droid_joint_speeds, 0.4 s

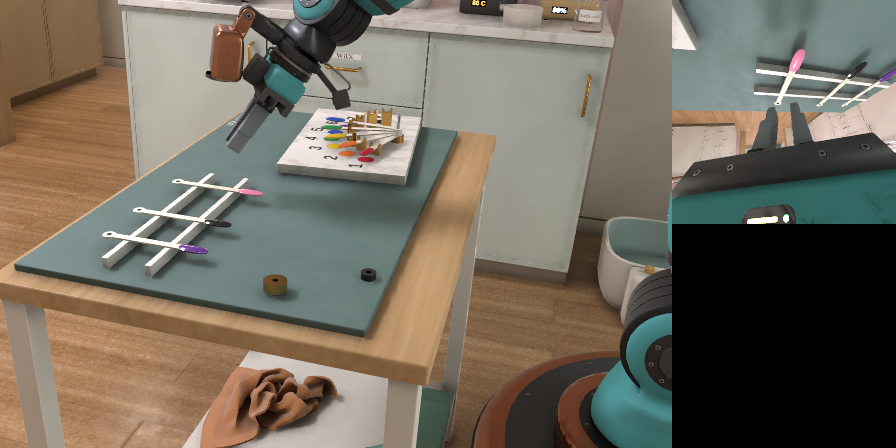R joints 7 -4 124 37 35 -63, 678 2 814, 51 28 -81, -49 87 -1, 19. Camera 254 881 1138, 27 -87 -42, -95 -31 4

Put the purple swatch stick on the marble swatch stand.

[0.00, 0.13, -0.13, 0.16, 0.42, -0.70, 0.83]
